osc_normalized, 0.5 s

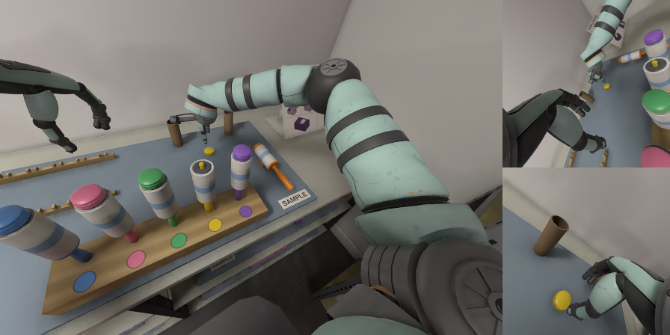R 670 -173 921, 0 0 -100, 94 -34 0, 48, tips 12 9 105, 18 69 105, 4 70 105. L 490 64 1116, -1 1 -100, -78 62 2, 49, tips 13 -8 105, 18 -70 105, 3 -70 105. Base. Head -29 37. Camera 173 -43 1303, 56 -39 -73, -48 -87 10

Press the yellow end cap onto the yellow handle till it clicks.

[0.014, -0.040, -0.232, 0.000, 0.009, 0.087, -0.19, 0.000, 0.000, 0.000, 0.000, 0.000, 0.000, 0.000, 0.000, 0.000, 0.000, -0.001, 0.000, 0.000, 0.000, 0.000, -0.22, 0.000, 0.000, 0.000, 0.000, 0.000, 0.000, 0.000, 0.000, 0.000, 0.000, 0.000, 0.000, 0.000, 0.000]
